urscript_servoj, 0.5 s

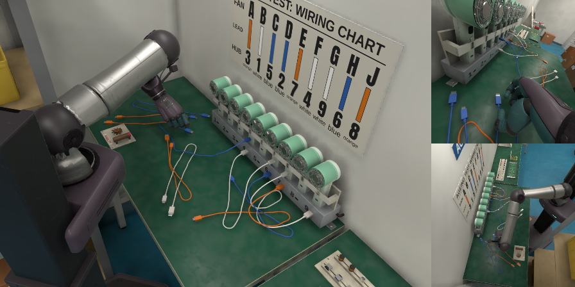R joints 21 82 44 71 95 -87 3, 593 -96 33, 25 -22 -94, -65 -76 0, 16, tips 17 25 106, 17 69 108, 6 43 74, -10 41 66, -21 39 60. Torso joints 780. Base. Camera -459 -472 901, 73 17 -66, 24 -97 1
servoj([0.3609, 1.4320, 0.7758, 1.2450, 1.6495, -1.5127, 0.0579])
rq_move(213)
set_thumb([0.017, 0.025, 0.106])
set_index([0.017, 0.069, 0.108])
set_middle([0.006, 0.043, 0.074])
set_ring([-0.010, 0.041, 0.066])
set_little([-0.021, 0.039, 0.060])
set_torso([0.780])
set_base([0.000, 0.000, 0.0000])

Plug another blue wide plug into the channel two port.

servoj([0.2854, 1.5608, 0.8349, 0.8620, 1.8999, -1.7321, 0.2581])
rq_move(212)
set_index([0.017, 0.069, 0.107])
set_base([0.000, 0.000, -0.0002])
